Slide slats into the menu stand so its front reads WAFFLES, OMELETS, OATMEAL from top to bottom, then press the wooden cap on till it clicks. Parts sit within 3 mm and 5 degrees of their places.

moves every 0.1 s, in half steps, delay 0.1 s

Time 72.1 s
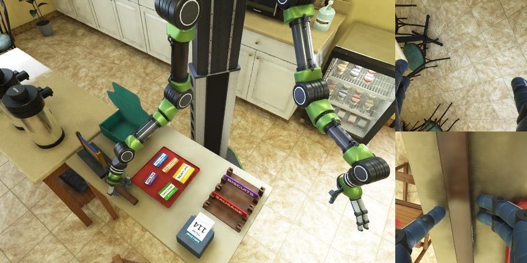C551 R410786389496600495559507580038t500472645i512527646m488527646e481694458 L639732340514588454474548584126t500575645i512426647m488426647e610669434

Rt500504500i500495500m500496500
Ri500495500m500496500
Rt500504500i500495500m500496500
Rt500504500i500495500m500496500
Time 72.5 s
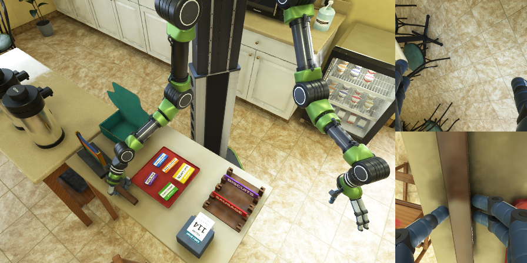C551 R410786389496600495559507580029t500476645i512521646m488522646e481694458 L639732340514588454474548584126t500575645i512426647m488426647e610669434

Ri500495500m500496500
Rt500499500i500501500m500496500
Rt500504499i500496499m500497499
Rt500514495i500489496m500491497
Rt500523490i500482493m500484493
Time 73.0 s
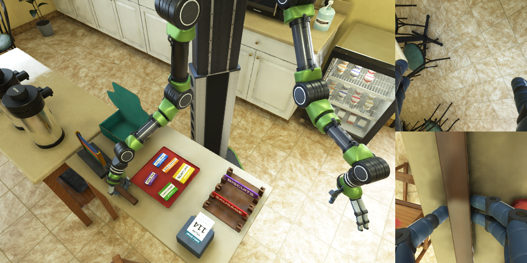C551 R410786389496600495559507580024t500477645i512519647m488519647e481694458 L639732340514588454474548584126t500575645i512426647m488426647e610669434

Rt500524489i500481492m500482493
R500494502i500480492m500481493
R500476502t500522491
R498452504m500481492
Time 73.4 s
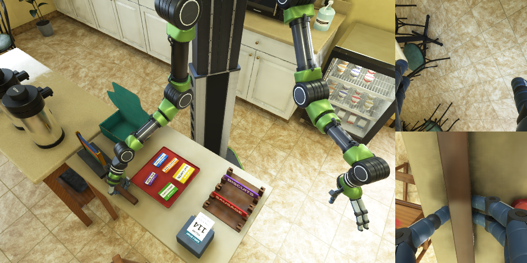C551 R410786389496600495559507581021t500480644i512518646m488519646e481694458 L639732340514588454474548584126t500575645i512426647m488426647e610669434

R485420506
R469398511500502500500
R448386517500502498500
R431386525502502498500
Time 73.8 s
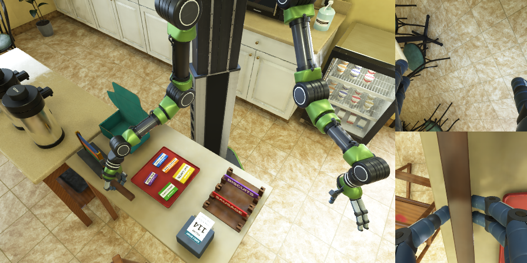C551 R407774390496600495559507580021t500480644i512518646m488518646e484694460 L639732340514588454474548584126t500575645i512426647m488426647e610669434

R416388529502504498500
R412392537504504498500
R409394543502506498500
R412398553502508498500
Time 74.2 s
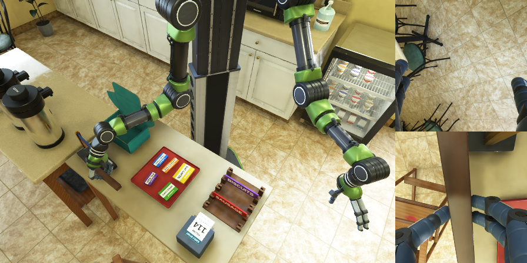C551 R394756395497600496561505579021t500480644i512518646m488518646e480694458 L639732340514588454474548584126t500575645i512426647m488426647e610669434

R414408569502510498500
R421422586502510498500
R429444605502508498500
R437464620502506498500
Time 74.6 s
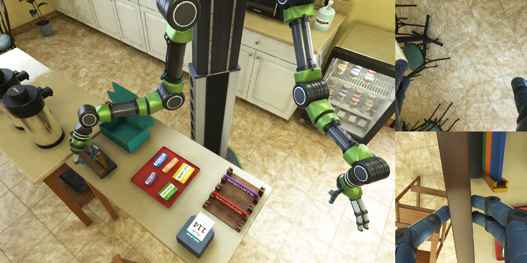C551 R380742406498600497565504576021t500480644i512518646m488518646e473693456 L639732340514588454474548584126t500575645i512426647m488426647e610669434

R446484627
R455496624502504500500
R467508603
R478512578502502500500
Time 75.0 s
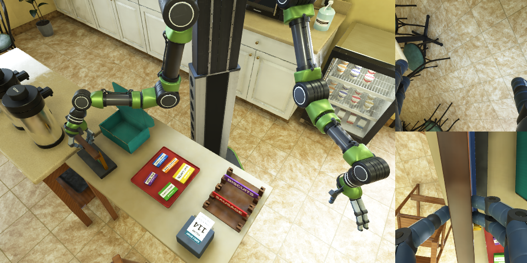C551 R372739425498600497567503574021t500480644i512518646m488518646e469693458 L639732341514588454474548584126t500575645i512426647m488426647e610669434

R487512547
hold
hold
hold
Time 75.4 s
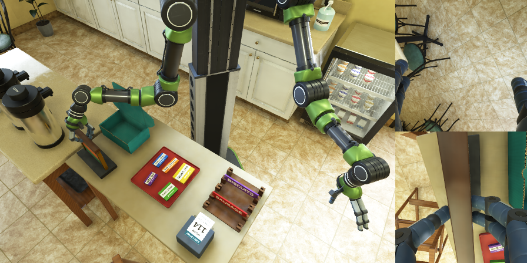C551 R369741433498600498567503574021t500480644i512518646m488518646e467692459 L639732340514588454474548584126t500575645i512426647m488426647e610669434

R502498504
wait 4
R504498504
hold
hold
R502498502
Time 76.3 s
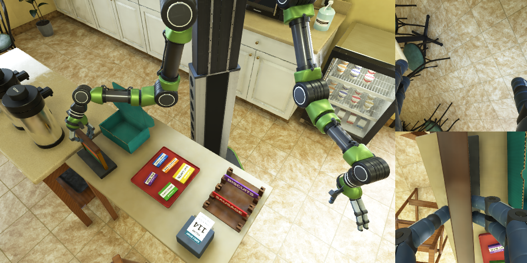C551 R370741433498600498567503574021t500480644i512518646m488518646e468693459 L639732340514588454474548584126t500575645i512426647m488426647e610669434

hold
Rt500521492m500480492
R502502502
R502512502
R502520504
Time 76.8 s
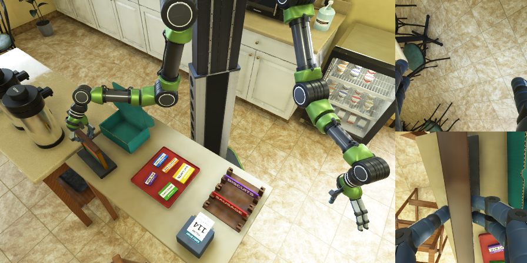C551 R370742433498600498567503574021t500480644i512518646m488518646e468693459 L639732340514588454474548584126t500575645i512426647m488426647e610669434

R502522504
R502522504
R502522502
R502522502
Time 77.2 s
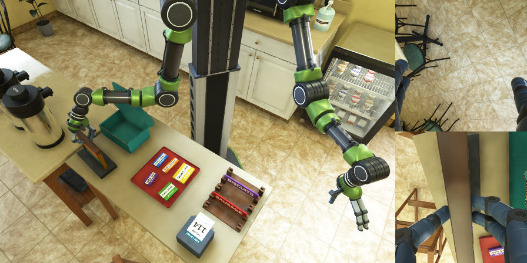C551 R370745433498600498567503574021t500480644i512518646m488518646e468693459 L639732340514588454474548584126t500575645i512426647m488426647e610669434

R502524502
R502524502
R502524502
hold
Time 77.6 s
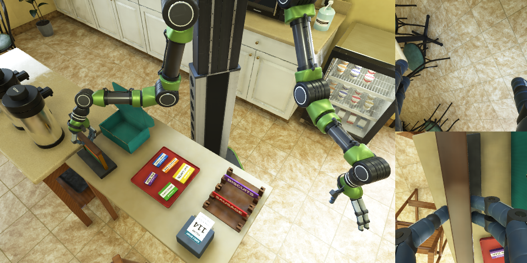C551 R370746433497600498567503574021t500480644i512518646m488518646e468692459 L640732341514588454474548584126t500575645i512426647m488426647e610669434

Rt500523490i500481493m500482493
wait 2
R502514504
R502506504
R502498504
R502492504
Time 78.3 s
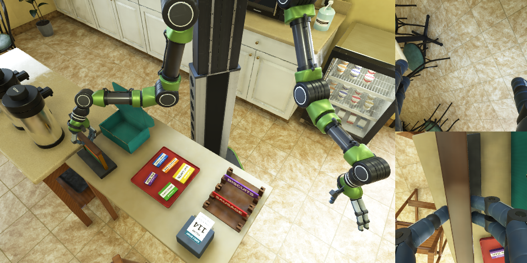C551 R370746433498600498567503574021t500480644i512518646m488518646e468693459 L640732341514588454474548584126t500575645i512426647m488426647e610669434

R502492504
R502492504
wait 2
R502494504500500500500t500518493i500485495m500486495
Rt500506498i500495499m500495499
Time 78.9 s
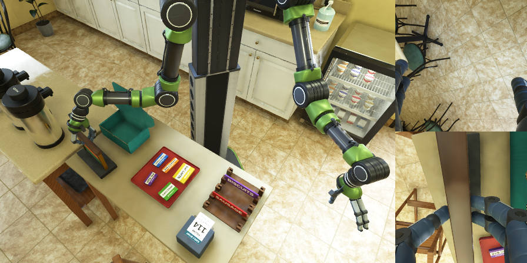C551 R370746433498600498567502574021t500480644i512518646m488518646e468693459 L639732340514588455474548584126t500575645i512426647m488426647e610669434

Rt500499500i500501500m500501500
Rt500498500i500502500m500502500
R500492504t500498500i500503500m500503500
R500490502t500497500i500504500m500504500
R502478502t500492500i500509500m500508500
